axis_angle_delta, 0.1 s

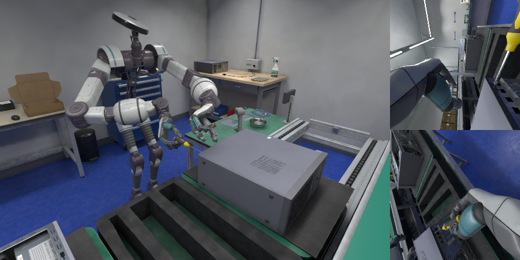R 836 -246 1014, 99 6 -9, -3 -58 -82, 14, tips 21 40 153, 33 73 154, 8 75 154. L 1054 -261 1108, 83 -28 -48, 13 94 -32, 24, tips 21 -27 153, 22 -89 155, 9 -54 93. Base. Camera 1582 -840 1496, -66 63 -41, 69 72 -1

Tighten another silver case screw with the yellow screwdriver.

right position: 0.1 0.0 0.0; rotation: -0.73 -0.66 0.16 0.2; gripper: 0.1; thumb: 0.1 1.9 -0.6; index: -0.2 -1.1 -0.4; middle: 0.0 -0.8 -0.4
left position: 0.0 0.0 0.0; gripper: 2.4; thumb: 0.0 0.0 0.0; index: 0.0 0.0 0.0; middle: 0.0 0.0 0.0
base: 0.0 0.0 0.0
